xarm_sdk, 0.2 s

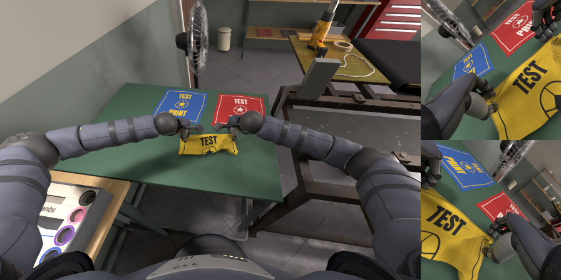R 573 -98 24, 5 0 -100, 99 14 5, 32, tips 15 22 124, 21 71 125, 4 68 125, -12 67 122, -28 69 110. L 562 109 16, 0 0 -100, -99 13 0, 15, tips 15 -32 124, 21 -61 125, 4 -62 125, -12 -57 121, -28 -59 109. Base. Head 0 52. Camera 125 0 558, 62 0 -79, 0 -100 0
right.set_servo_cartesian([572.7, -97.7, 23.7, 177.3, 0.5, 98.0])
right.set_gripper_position(284)
right.move_thumb(14.5, 22.2, 124.3)
right.move_index(20.7, 70.7, 125.5)
right.move_middle(4.1, 67.8, 125.1)
right.move_ring(-12.4, 66.9, 121.9)
right.move_little(-28.3, 69.0, 109.6)
left.set_servo_cartesian([562.2, 108.7, 16.1, -179.8, 0.0, -97.5])
left.set_gripper_position(132)
left.move_thumb(15.1, -31.6, 123.8)
left.move_index(21.0, -61.2, 125.0)
left.move_middle(3.9, -62.0, 124.9)
left.move_ring(-12.0, -56.7, 121.2)
left.move_little(-28.0, -59.3, 109.3)
base.move(0.0, 0.0, 0.0)
head.move(0.0, 52.0)

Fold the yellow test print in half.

right.set_servo_cartesian([573.0, -97.6, 23.6, 177.3, 0.5, 97.9])
right.set_gripper_position(282)
right.move_thumb(14.6, 23.2, 123.9)
right.move_index(21.4, 69.9, 124.8)
right.move_middle(4.1, 69.8, 125.1)
right.move_ring(-12.4, 70.7, 121.8)
right.move_little(-27.5, 72.5, 108.8)
left.set_servo_cartesian([561.6, 108.6, 14.3, -180.0, 0.1, -97.5])
left.set_gripper_position(146)
left.move_thumb(15.2, -30.7, 124.0)
left.move_index(21.1, -62.9, 125.2)
left.move_middle(3.9, -62.2, 125.1)
left.move_ring(-12.1, -56.6, 121.2)
left.move_little(-28.0, -59.2, 109.4)
head.move(-0.2, 52.0)
